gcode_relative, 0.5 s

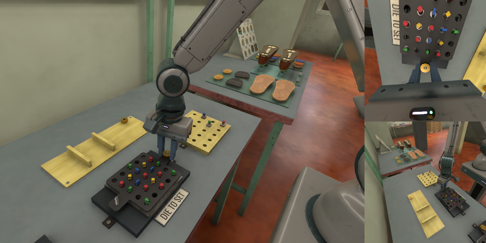R 477 29 57, 0 0 -100, 95 32 0, 23. Base. Camera 208 360 448, 48 -69 -55, -78 -62 9

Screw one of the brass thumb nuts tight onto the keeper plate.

G91 G1 X0.0 Y0.0 Z0.0 A0.1 B0.0 C-48.6 S0.2
